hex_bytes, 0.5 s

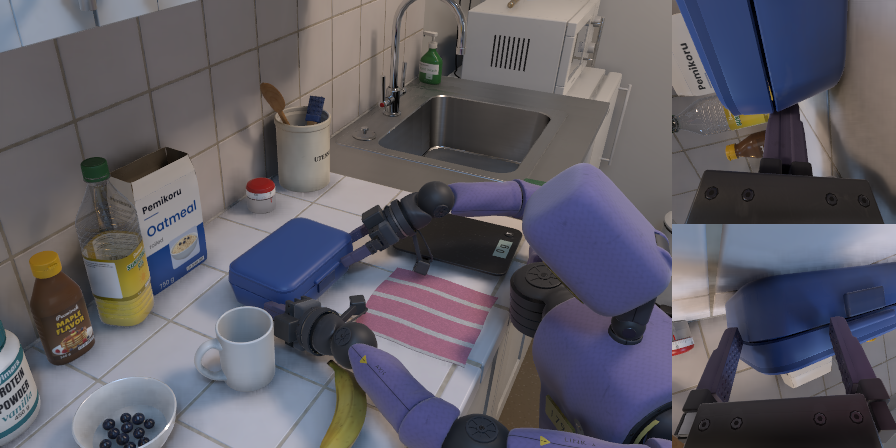R 22 600 894, -84 55 -5, -2 -11 -99, 68. L -101 609 737, -70 20 68, -3 95 -32, 0. Camera 647, 0 52 85, 100 0 0

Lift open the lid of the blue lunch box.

83080C7F391694C70B00081B8027E4800800800FEB
